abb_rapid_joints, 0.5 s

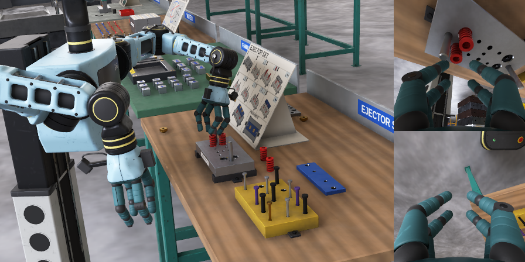R joints 50 136 -54 134 -66 68 93, 270 -451 1021, 14 0 -99, 0 100 0, 22, tips 19 -19 131, 19 19 131, -19 19 131, -19 -20 131. L joints 87 80 -95 123 -74 84 0, 334 259 929, -24 -27 -93, 76 -65 0, 30, tips 19 23 131, 19 -23 131, -19 -23 131, -19 23 131. Torso joints 688. Base. Camera 521 -1387 1521, -13 93 -34, 99 11 -8
T_ROB_R: MoveAbsJ [50.4,136.2,-54.3,133.7,-66.2,67.5,93.4], vmax, fine, tool0;
T_ROB_R: g_MoveTo 22.5;
T_ROB_R: Set_thumb [18.6,-19.2,131.2];
T_ROB_R: Set_index [18.6,19.5,131.3];
T_ROB_R: Set_middle [-18.6,19.5,131.3];
T_ROB_R: Set_ring [-18.6,-19.5,131.3];
T_ROB_L: MoveAbsJ [87.3,80.2,-94.9,122.7,-73.5,83.8,-0.5], vmax, fine, tool0;
T_ROB_L: g_MoveTo 30.4;
T_ROB_L: Set_thumb [18.6,23.1,130.9];
T_ROB_L: Set_index [18.6,-23.5,131.1];
T_ROB_L: Set_middle [-18.6,-23.0,131.0];
T_ROB_L: Set_ring [-18.6,22.6,130.9];
Set_torso [687.5];
Set_base [0.0,0.0,0.0];

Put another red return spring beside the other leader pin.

T_ROB_R: MoveAbsJ [50.3,136.4,-54.1,133.7,-65.9,67.5,93.2], vmax, fine, tool0;
T_ROB_R: Set_thumb [18.6,-18.7,131.2];
T_ROB_R: Set_index [18.6,19.2,131.4];
T_ROB_R: Set_middle [-18.6,19.2,131.4];
T_ROB_R: Set_ring [-18.6,-19.9,131.4];
T_ROB_L: MoveAbsJ [90.2,47.8,-96.3,91.3,-70.8,90.2,-18.7], vmax, fine, tool0;
T_ROB_L: Set_thumb [18.6,23.2,130.6];
T_ROB_L: Set_index [18.6,-23.8,131.0];
T_ROB_L: Set_middle [-18.6,-23.4,130.9];
T_ROB_L: Set_ring [-18.6,23.1,130.9];
Set_torso [686.5];
